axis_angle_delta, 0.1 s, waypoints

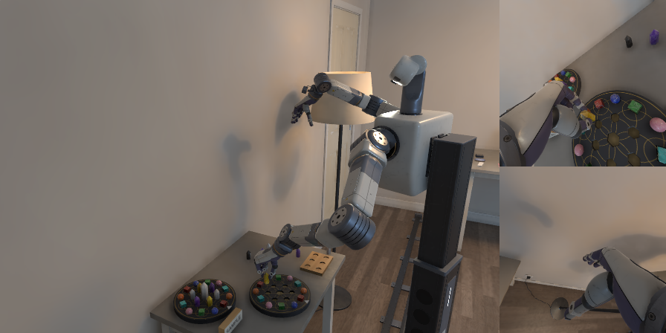R 606 -54 572, 0 0 -100, 100 0 0, 96, tips 15 -12 123, 21 106 124, 4 106 125, -13 107 122, -28 104 102. L 316 473 89, 1 0 -100, -91 -42 -1, 6, tips 15 -31 124, 16 -59 126, 7 -45 63, -10 -43 56, -22 -41 51. Camera -529 1269 886, 72 -62 -30, -66 -75 -2

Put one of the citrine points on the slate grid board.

right position: 0.0 0.0 0.0; rotation: -0.08 -0.06 -0.99 0.7
left position: -5.7 -1.5 -1.1; rotation: -0.07 0.39 -0.92 1.0; gripper: 0.0; thumb: 0.1 -0.9 -0.2; index: 0.1 0.8 -0.3; middle: 0.0 0.0 0.0; ring: 0.0 0.1 0.1; little: 0.1 0.1 0.1
